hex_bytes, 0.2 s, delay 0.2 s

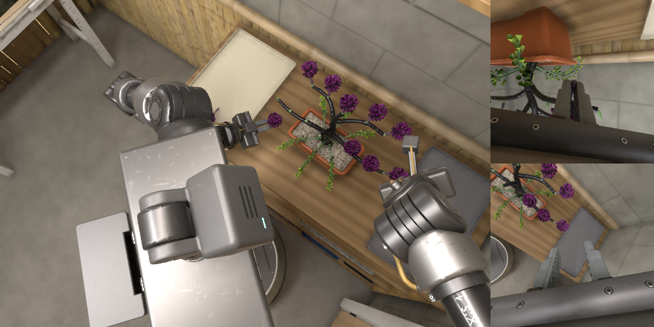R 309 690 166, 38 84 40, 86 -48 18, 36. L 42 1091 458, 85 36 39, -33 -22 92, 7. Base. Camera 1983, -4 96 28, 100 4 0

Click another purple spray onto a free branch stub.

800800800800800800AC56B174F87A6C46E471BFF5800800800
